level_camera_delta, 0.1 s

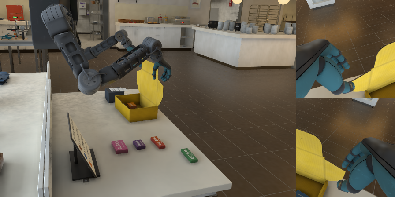R 72 364 1457, -22 93 29, 90 8 42, 32, tips 15 24 124, 21 70 126, 4 70 125, -12 71 122. L -53 372 1812, 8 92 -38, -92 -8 -38, 32, tips 15 -23 125, 21 -70 125, 4 -70 125, -12 -71 122. Base. Camera 636, 1 32 95, 100 -4 0

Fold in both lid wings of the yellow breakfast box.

R524511516502499501501t500500500i500500500m500500500r500500499 L500500500500500500501t500500500i500499500m500500500r500500500 B500500500
